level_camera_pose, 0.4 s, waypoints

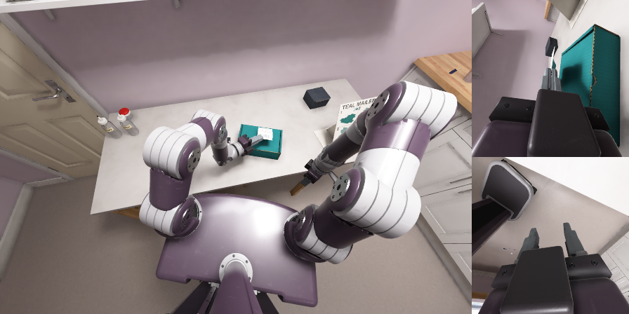R 323 708 263, 1 100 1, 73 -1 69, 52. L 118 694 473, 82 14 56, -4 98 -19, 0. Base. Camera 847, 0 88 47, 100 0 0
R581677316501600501573499569052 L529673368582514556496598481000 B500500500

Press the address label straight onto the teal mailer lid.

R580677319501600501573499569012 L529675369582514556496598481000
